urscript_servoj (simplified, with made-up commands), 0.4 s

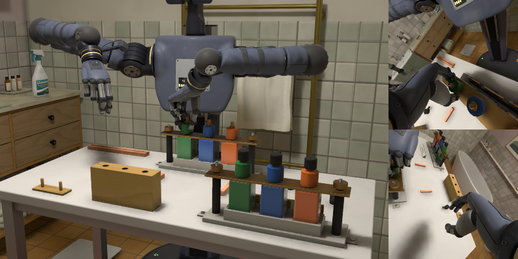R joints 135 64 -124 124 92 -53 29, 472 -212 1042, 0 0 -100, 86 51 0, 39, tips 15 20 124, 24 73 125, 6 74 126, -10 41 66, -22 39 60. L joints 96 31 -92 100 129 -74 -69, 412 23 983, 1 -1 -100, 68 74 0, 27, tips 12 -27 124, 24 -69 126, 6 -68 125, -10 -43 56, -22 -41 51. Torso joints 643. Base. Camera 1655 212 1277, -96 -13 -24, -13 99 0
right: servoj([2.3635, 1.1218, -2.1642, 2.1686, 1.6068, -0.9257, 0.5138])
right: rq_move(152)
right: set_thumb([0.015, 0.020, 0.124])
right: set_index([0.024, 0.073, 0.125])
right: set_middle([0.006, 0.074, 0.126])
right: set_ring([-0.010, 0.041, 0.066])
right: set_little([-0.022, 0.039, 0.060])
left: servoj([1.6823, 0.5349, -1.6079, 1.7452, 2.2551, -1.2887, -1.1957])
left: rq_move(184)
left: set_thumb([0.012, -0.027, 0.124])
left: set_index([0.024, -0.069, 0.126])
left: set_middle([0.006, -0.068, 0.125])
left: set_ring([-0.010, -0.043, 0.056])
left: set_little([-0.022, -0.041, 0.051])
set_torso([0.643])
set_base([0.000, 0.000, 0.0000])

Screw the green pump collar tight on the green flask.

right: servoj([2.3639, 1.1149, -2.1626, 2.1692, 1.6064, -0.9258, 0.5206])
right: set_ring([-0.010, 0.040, 0.066])
right: set_little([-0.021, 0.039, 0.059])
left: servoj([1.6759, 0.2805, -1.6079, 1.5106, 2.2858, -1.7806, -1.8612])
left: rq_move(225)
left: set_thumb([0.018, -0.046, 0.118])
left: set_index([0.022, -0.056, 0.122])
left: set_middle([0.006, -0.055, 0.120])
left: set_ring([-0.010, -0.043, 0.055])
left: set_little([-0.021, -0.041, 0.052])
set_base([0.000, 0.000, -0.0001])
